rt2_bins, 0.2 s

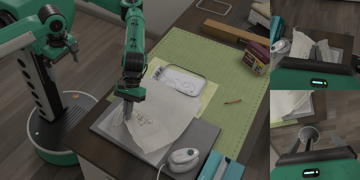R 473 -250 337, 0 0 -100, 0 -100 0, 110. L 720 -218 192, 18 -51 -84, -98 -5 -18, 2. Camera 1073 -708 1015, -36 56 -75, 84 54 0

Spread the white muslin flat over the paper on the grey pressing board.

0 128 128 128 128 128 128 0 125 108 97 121 125 128 251
